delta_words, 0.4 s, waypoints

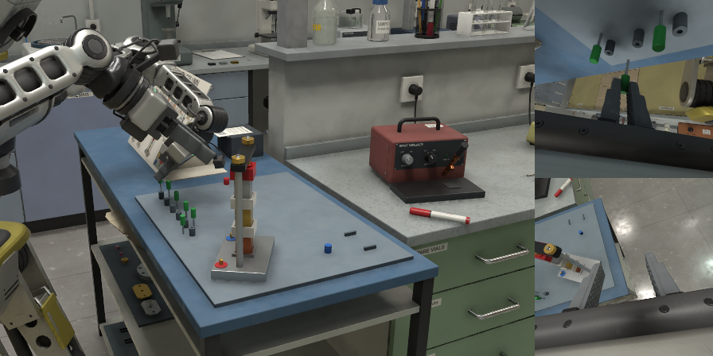R -99 273 874, 70 68 23, 31 0 -95, 55. L -262 518 1437, -64 74 22, -32 1 -95, 10. Base. Camera 607, 0 34 94, 100 0 0

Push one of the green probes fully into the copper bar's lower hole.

R right 14 down 16 away 68 tipnear 3 ccw 17 tipleft 6 L right 20 up 27 near 38 tipnear 5 ccw 3 tipright 14 close 4 B500500500
